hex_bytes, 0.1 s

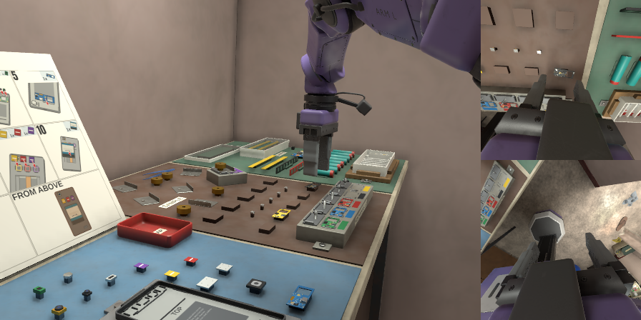R 509 -56 792, 0 100 0, 85 0 52, 94. L 169 201 888, 1 100 -1, 53 0 85, 56. Base. Camera 252, 1 21 98, 100 -3 0

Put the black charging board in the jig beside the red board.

8008008008008008000007FC7FE831800800800668800800800
